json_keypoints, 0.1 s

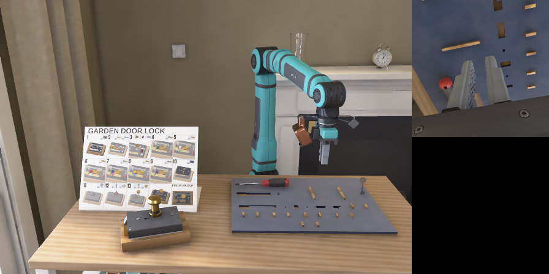R 565 159 172, 0 -1 -100, 100 4 0, 15. Camera 1789 -126 681, -94 -9 -33, -8 100 -3
{"arm": {"points": [565.0, 160.3, 292.5, 547.6, 158.7, 172.5, 582.1, 160.1, 172.5]}}

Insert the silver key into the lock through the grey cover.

{"arm": {"points": [540.1, 233.7, 289.3, 522.5, 233.3, 169.4, 557.0, 234.4, 169.3]}}
